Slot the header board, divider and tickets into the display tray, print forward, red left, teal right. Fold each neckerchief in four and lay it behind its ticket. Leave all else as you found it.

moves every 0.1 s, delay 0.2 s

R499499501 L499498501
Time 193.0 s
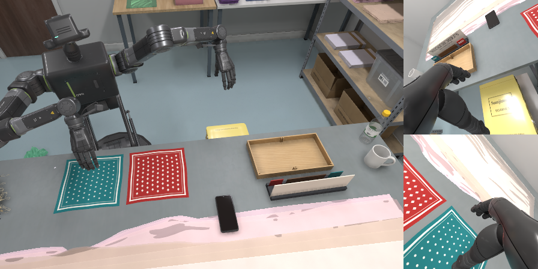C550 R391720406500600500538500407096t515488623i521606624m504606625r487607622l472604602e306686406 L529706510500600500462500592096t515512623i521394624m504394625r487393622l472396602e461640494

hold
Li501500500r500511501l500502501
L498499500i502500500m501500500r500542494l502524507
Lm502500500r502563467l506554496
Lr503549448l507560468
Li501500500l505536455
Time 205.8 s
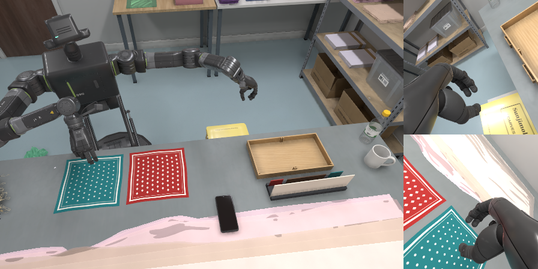C550 R391720407500600500537500407040t515519624i524574625m506575625r490540566l479539559e306685408 L561716488500600500404500471020t515471625i524436625m507436625r490460566l479461560e492693541

B486517487
L499498501 B485520485
B483523482
B480527480
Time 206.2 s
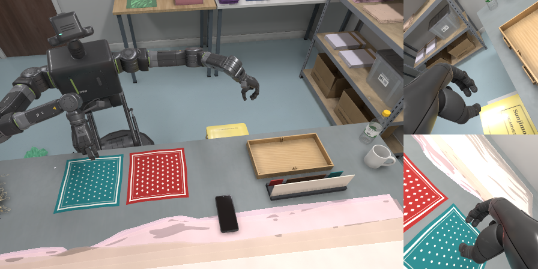C550 R391720412500600500535500406040t515519624i524574625m506575625r490540566l479539559e306685415 L563716489500600500404500473020t515471625i524436625m507436625r490460566l479461560e495693543

B477530477
B475533475
B474535474
B472538472
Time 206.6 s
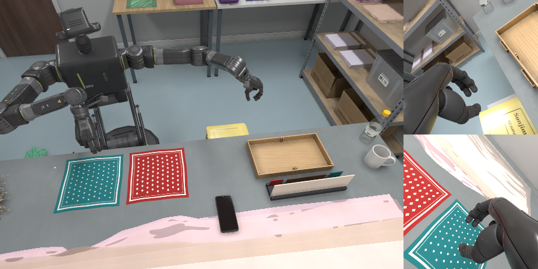C550 R391720422500600500529500404040t515519624i524574625m506575625r490540566l479539559e307685433 L569716488500600500402500480020t515471625i524436625m507436625r490460566l479461560e506693547

B470540470
B468543467
B466545466
B465548464
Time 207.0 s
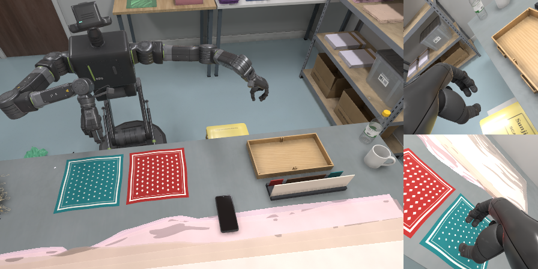C550 R393720436500600500521500402040t515519624i524574625m506575625r490540566l479539559e311685455 L576716487500600500401500488020t515471625i524436625m507436625r490460566l479461560e518693551

B463550463
B461553461
B460554460
B459556458
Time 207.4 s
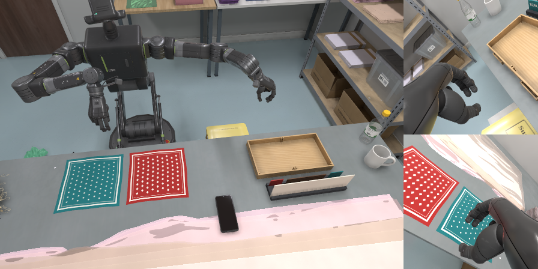C550 R397720453500600500510500401040t515519624i524574625m506575625r490540566l479539559e317685481 L584716485500600500400500498020t515471625i524436625m507436625r490460566l479461560e534693555

B458558457
B458559456
B457560455
B455562454
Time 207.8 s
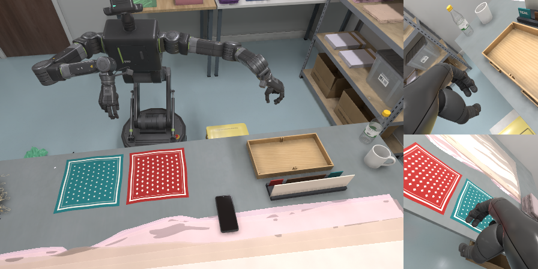C550 R403720470500600500500500400040t515519624i524574625m506575625r490540566l479539559e325685503 L592716482500600500400500508020t515471625i524436625m507436625r490460566l479461560e547693557

B455562454
B454564453
B453565452
B453566451
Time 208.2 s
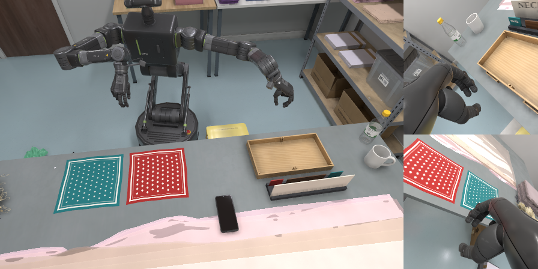C550 R414720493500600500485500401040t515519624i524574625m506575625r490540566l479539559e344685540 L603716477500600500403500523020t515471625i524436625m507436625r490460566l479461560e572693557

B453565451
B453565451
B453565452
B453567451
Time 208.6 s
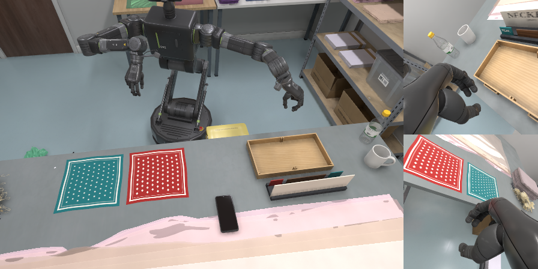C550 R428720512500600500472500404040t515519624i524574625m506575625r490540566l479539559e365685568 L613716470500600500407500536020t515471625i524436625m507436625r490460566l479461560e593693554

B453566451
B453565452
B453564453
B454564452
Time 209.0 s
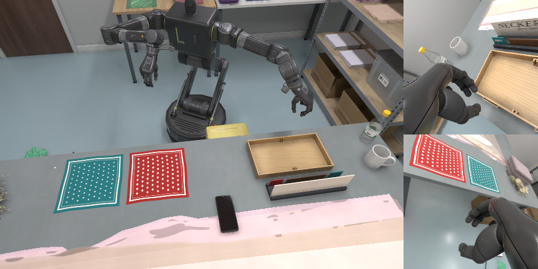C550 R444720529500600500459500409040t515519624i524574625m506575625r490540566l479539559e389685594 L621716462500600500413500549020t515471625i524436625m507436625r490460566l479461560e613693547

B455562453
B455562454
B457560456
B458559456
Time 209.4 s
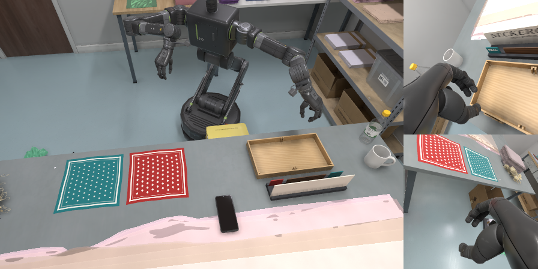C550 R459720542500600500448500415040t515519624i524574625m506575625r490540566l479539559e409685610 L627716454500600500419500559020t515471625i524436625m507436625r490460566l479461560e627693541

B458557457
B459555459
B461553461
B462552461
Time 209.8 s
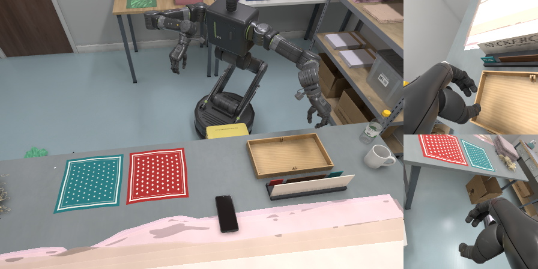C550 R480720554500600500437500423040t515519624i524574625m506575625r490540566l479539559e443685631 L633716444500600500428500570020t515471625i524436625m507436625r490460566l479461560e647693529

B464550463
B465547464
B467545467
B469542468
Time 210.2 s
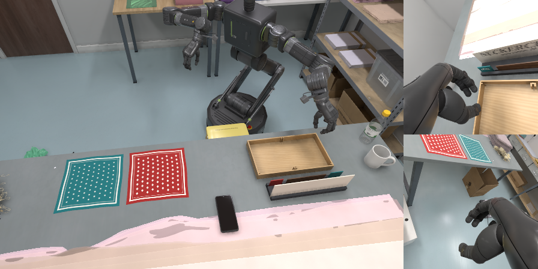C550 R494720562500600500429500429040t515519624i524574625m506575625r490540566l479539559e462685640 L637716437500600500435500576020t515471625i524436625m507436625r490460566l479461560e657693522

B470540470
B472537472
B474535474
B477531477
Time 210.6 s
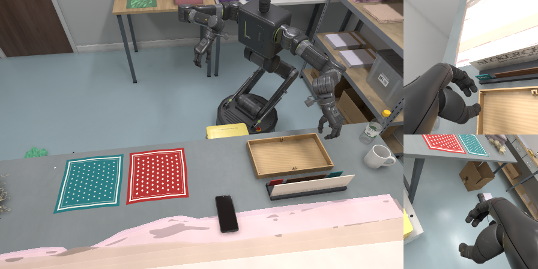C550 R511720567500600500423500437040t515519624i524574625m506575625r490540566l479539559e488685649 L640716429500600500443500582020t515471625i524436625m507436625r490460566l479461560e670693510

B479528479
B481525481
B483522483
B485519485
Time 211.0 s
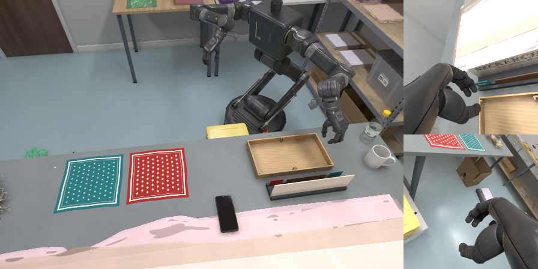C550 R522720570500600500419500442040t515519624i524574625m506575625r490540566l479539559e504685653 L641716423500600500449500586020t515471625i524436625m507436625r490460566l479461560e676693503

B487516488
B490513490
B493510493
B495507495
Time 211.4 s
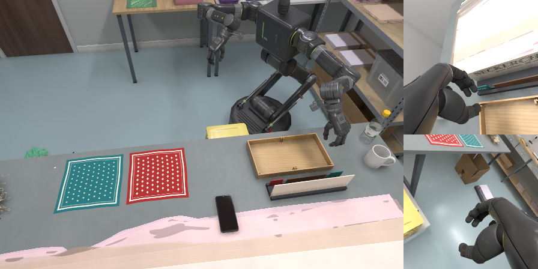C550 R528720572500600500416500445040t515519624i524574625m506575625r490540566l479539559e513685655 L642716420500600500453500588020t515471625i524436625m507436625r490460566l479461560e680693499

B497504497
B498504494
B498511482
B497523465
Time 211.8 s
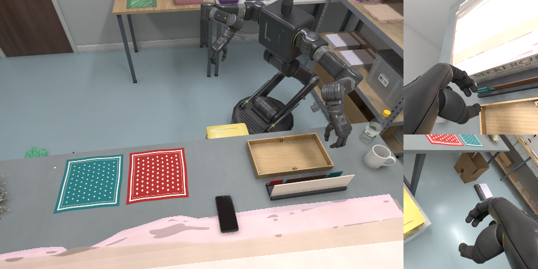C550 R530720572500600500416500446040t515519624i524574625m506575625r490540566l479539559e516685656 L642716419500600500454500589020t515471625i524436625m507436625r490460566l479461560e680693497

B495534448
B494542437
B494545431
B494546430
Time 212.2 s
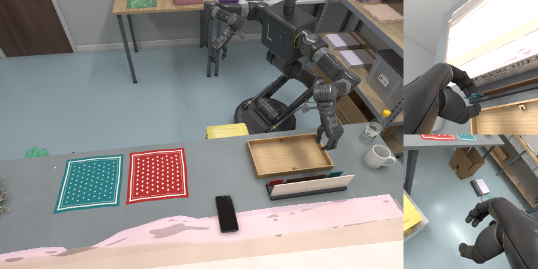C550 R530720576500600500411500454040t515519624i524574625m506575625r490540566l479539559e524685660 L628715414500600500462500592020t515471625i524436625m507436625r490460566l479461560e674693488

B494542435
B495536445
B496526460
B498515476
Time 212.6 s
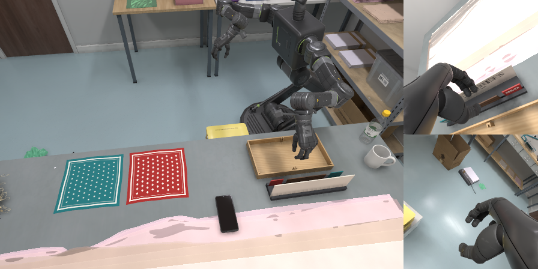C550 R534720583500600500403500474040t515519624i524574625m506575625r490540566l479539559e547685668 L595716404500600500482500598020t515471625i524436625m507436625r490460566l479461560e654693466

hold
hold
hold
hold
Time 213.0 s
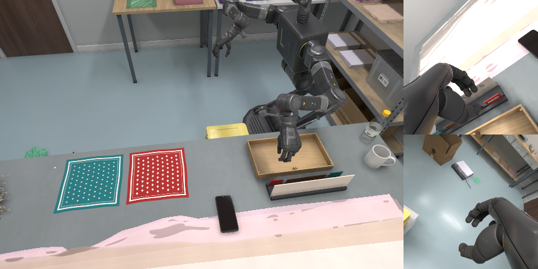C550 R535720585500600500402500480040t515519624i524574625m506575625r490540566l479539559e551686669 L585716403500600500488500599020t515471625i524436625m507436625r490460566l479461560e649693462

hold
hold
hold
hold
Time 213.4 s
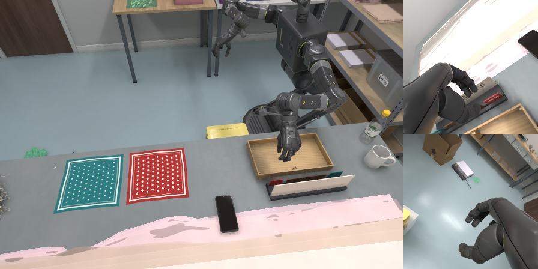C550 R535720585500600500402500480040t515519624i524574625m506575625r490540566l479539559e551685669 L586716403500600500488500599020t515471625i524436625m507436625r490460566l479461560e649693462

L520505494
L540512485
L553516479500499500500
L552516480
